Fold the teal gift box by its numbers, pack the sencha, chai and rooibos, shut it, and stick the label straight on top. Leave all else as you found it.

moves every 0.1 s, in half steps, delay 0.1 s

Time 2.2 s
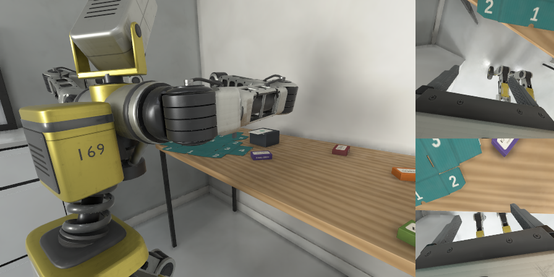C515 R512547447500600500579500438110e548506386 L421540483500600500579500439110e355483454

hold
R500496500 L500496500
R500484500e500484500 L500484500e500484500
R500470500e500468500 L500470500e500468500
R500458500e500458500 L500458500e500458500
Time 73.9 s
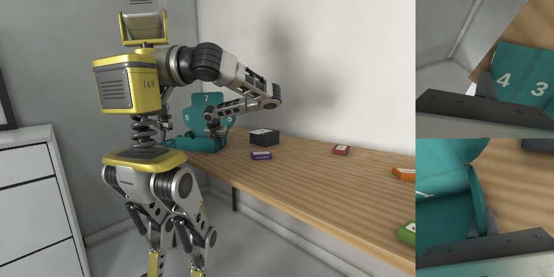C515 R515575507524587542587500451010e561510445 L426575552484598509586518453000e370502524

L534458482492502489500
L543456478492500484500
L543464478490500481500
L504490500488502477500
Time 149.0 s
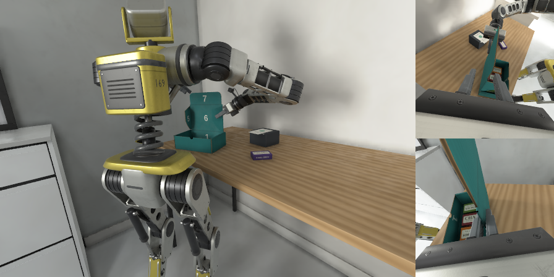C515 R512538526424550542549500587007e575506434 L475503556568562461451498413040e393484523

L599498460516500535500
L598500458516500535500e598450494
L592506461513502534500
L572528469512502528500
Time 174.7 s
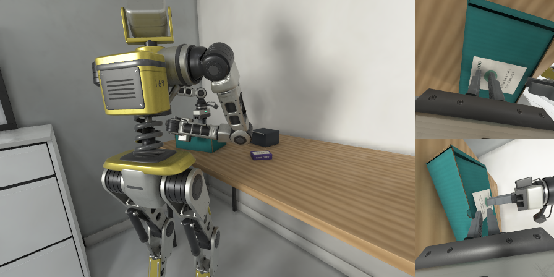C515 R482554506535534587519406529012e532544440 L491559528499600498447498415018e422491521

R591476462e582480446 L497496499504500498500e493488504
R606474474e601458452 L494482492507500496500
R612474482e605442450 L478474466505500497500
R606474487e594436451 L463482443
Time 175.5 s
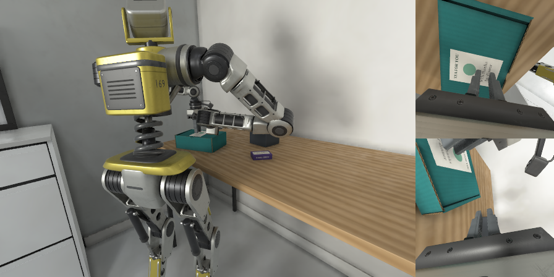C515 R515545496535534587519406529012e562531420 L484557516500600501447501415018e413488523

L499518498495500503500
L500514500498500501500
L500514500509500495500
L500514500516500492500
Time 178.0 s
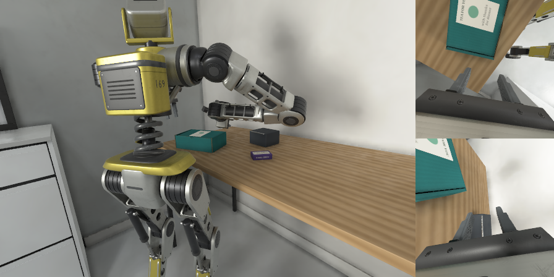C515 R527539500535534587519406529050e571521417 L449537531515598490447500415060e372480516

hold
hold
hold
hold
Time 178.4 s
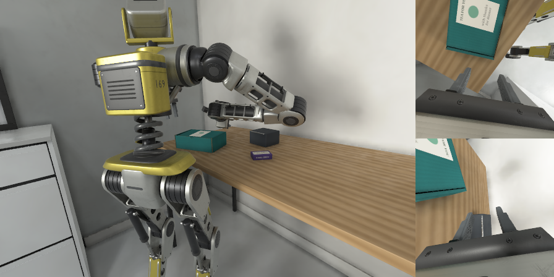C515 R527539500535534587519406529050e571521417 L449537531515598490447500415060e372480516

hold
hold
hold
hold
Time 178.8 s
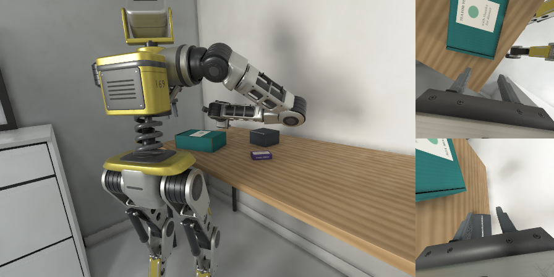C515 R527539500535534587519406529050e571521417 L449537531515598490447500415060e372480516

done
